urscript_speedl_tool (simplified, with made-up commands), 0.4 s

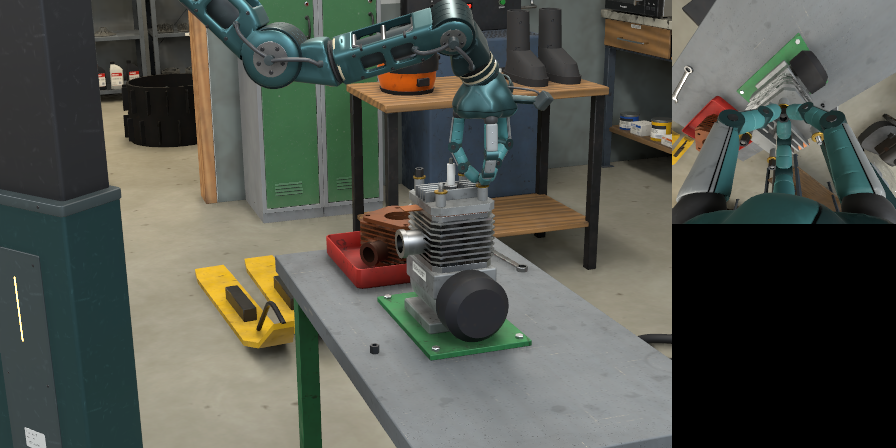R 218 404 1537, -1 100 -1, -80 -1 -60, 8, tips 0 -13 152, 10 6 152, -11 6 152. Base. Camera 664, -1 30 95, 100 3 0

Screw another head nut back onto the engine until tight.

speedl(in_tool([0.002, 0.001, 0.001, 0.02, 0.00, 0.07]), a=5)
rq_move(233)
set_thumb([0.000, -0.027, 0.009])
set_index([0.031, 0.019, 0.012])
set_middle([-0.031, 0.018, 0.016])
set_base([0.000, 0.000, 0.000])
